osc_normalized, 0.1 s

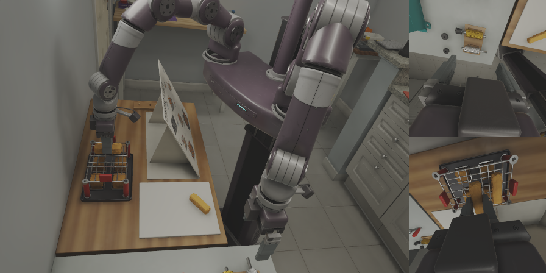R 515 -114 141, -1 0 -100, -40 -92 1, 25. L 344 404 226, -1 0 -100, -40 -92 1, 94. Base. Camera 753 642 822, -51 -61 -61, -83 54 15

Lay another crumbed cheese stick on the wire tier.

[0.000, 0.002, -0.022, 0.000, 0.000, 0.000, 0.51, 0.000, 0.000, 0.000, 0.000, 0.000, 0.000, -1.00, 0.000, 0.000, 0.000]
